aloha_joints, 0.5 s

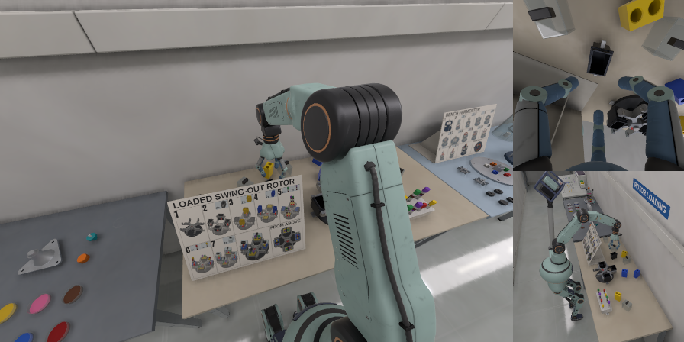R joints -1 30 82 -5 69 98, 507 -15 156, -17 -8 -98, -7 -99 10, 68, tips 0 -42 147, 36 21 146, -36 21 147. Torso joints 255. Base. Camera 51 189 683, 66 -18 -73, -27 -96 0
[-0.010, 0.520, 1.434, -0.088, 1.205, 1.703, 0.48, 0.000, -0.042, 0.147, 0.036, 0.021, 0.146, -0.036, 0.021, 0.147, 0.255, 0.000, 0.000, 0.000]

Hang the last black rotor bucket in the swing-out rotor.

[0.011, 0.607, 1.459, -0.038, 1.106, 1.899, 0.48, 0.000, -0.042, 0.147, 0.036, 0.021, 0.146, -0.036, 0.021, 0.147, 0.255, 0.000, 0.000, 0.000]
